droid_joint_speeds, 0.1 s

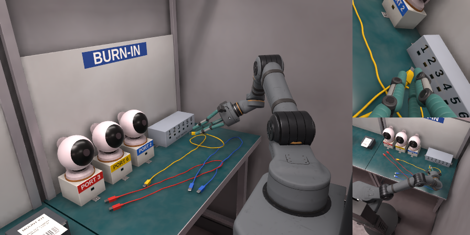R joints 70 -11 57 89 -83 -75 151, 562 -393 82, 78 38 -49, 45 19 87, 17. Torso joints 695. Base. Camera -14 594 593, 54 -76 -36, -83 -56 -5

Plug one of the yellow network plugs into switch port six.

[-0.02, 0.18, 0.17, -0.44, 0.05, 0.26, 0.34, 0.93, 0.000, 0.000, 0.000, 0.00]
